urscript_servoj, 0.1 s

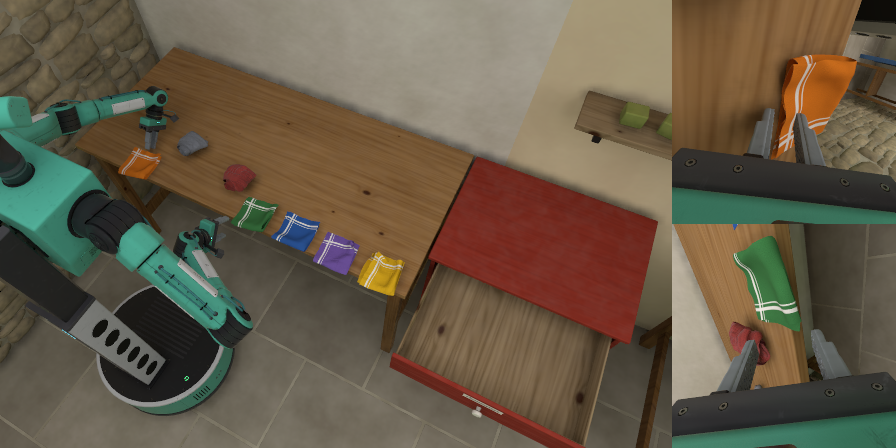R joints -12 55 -49 132 -30 -62 170, 376 -252 873, 78 0 -62, -62 0 -78, 59. L joints 57 22 -74 42 83 -108 -68, 586 278 829, -66 -4 -75, -75 -3 66, 22. Torso joints 765. Base. Camera -219 -1088 2385, 45 27 -85, 46 -88 -4
servoj([-0.2062, 0.9537, -0.8538, 2.3040, -0.5180, -1.0802, 2.9650]) # right
rq_move(118) # right
servoj([0.9962, 0.3886, -1.2910, 0.7313, 1.4470, -1.8792, -1.1941]) # left
rq_move(203) # left
set_torso([0.765])
set_base([0.000, 0.000, 0.0000])

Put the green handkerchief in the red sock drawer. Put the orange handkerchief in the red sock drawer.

servoj([-0.2076, 0.9544, -0.8538, 2.3051, -0.5197, -1.0804, 2.9657]) # right
servoj([0.9946, 0.5230, -1.2957, 1.0288, 1.4505, -1.8212, -1.0633]) # left
rq_move(182) # left
set_base([0.000, 0.000, 0.0001])
